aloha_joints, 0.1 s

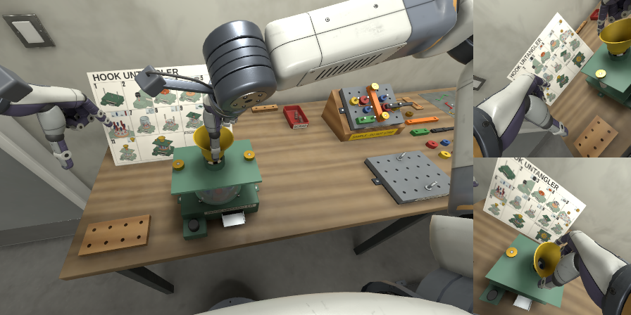R joints 122 29 -99 126 79 -78 103, 442 -20 236, 0 12 -99, 100 -2 0, 59, tips 15 -3 125, 15 98 126, 7 45 62, -10 43 56, -22 42 51. L joints 103 68 -73 129 87 -81 41, 447 219 268, 0 0 -100, -93 36 0, 71, tips 15 12 123, 15 -104 124, 6 -44 74, -10 -40 66, -22 -39 60. Torso joints 665. Base. Head -10 49. Camera 127 -14 524, 65 -12 -75, -18 -98 0
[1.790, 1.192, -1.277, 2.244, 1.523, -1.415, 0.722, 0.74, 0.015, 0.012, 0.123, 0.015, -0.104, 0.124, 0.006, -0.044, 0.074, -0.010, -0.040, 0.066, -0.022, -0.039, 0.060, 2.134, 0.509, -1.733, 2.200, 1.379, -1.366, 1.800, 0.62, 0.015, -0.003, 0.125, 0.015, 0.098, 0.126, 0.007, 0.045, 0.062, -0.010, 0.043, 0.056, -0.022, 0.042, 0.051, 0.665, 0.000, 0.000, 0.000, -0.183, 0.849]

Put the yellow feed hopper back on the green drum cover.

[1.790, 1.193, -1.277, 2.244, 1.523, -1.415, 0.722, 0.74, 0.015, 0.011, 0.123, 0.015, -0.106, 0.123, 0.006, -0.044, 0.074, -0.010, -0.040, 0.066, -0.021, -0.039, 0.060, 2.131, 0.510, -1.739, 2.216, 1.361, -1.367, 1.816, 0.46, 0.015, 0.010, 0.126, 0.015, 0.085, 0.128, 0.007, 0.045, 0.062, -0.011, 0.043, 0.055, -0.022, 0.042, 0.051, 0.665, 0.000, 0.000, 0.000, -0.185, 0.849]
